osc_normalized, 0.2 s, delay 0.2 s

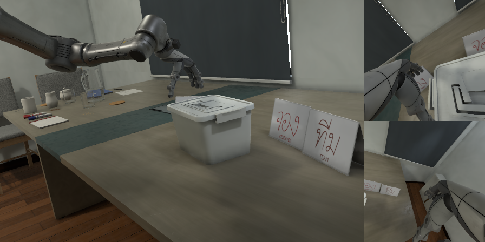R 666 129 565, 0 0 -100, 100 0 0, 104, tips 9 -10 133, 25 112 135, 7 113 135, -11 113 131. L 553 603 180, -2 2 -100, -49 -87 -1, 104, tips 8 19 128, 25 -121 130, 7 -122 130, -11 -122 126. Camera 768 -524 373, -21 95 -25, 97 18 -14

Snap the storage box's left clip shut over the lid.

[0.000, 0.000, 0.000, 0.000, 0.000, 0.000, -1.00, 0.000, 0.000, 0.000, 0.000, 0.000, 0.000, 0.000, 0.000, 0.000, 0.000, 0.000, 0.000, 0.035, -0.048, 0.005, -0.054, -0.030, 0.329, -1.00, 0.000, 0.000, 0.000, 0.000, 0.000, 0.000, 0.000, 0.000, 0.000, 0.000, 0.000, 0.000]
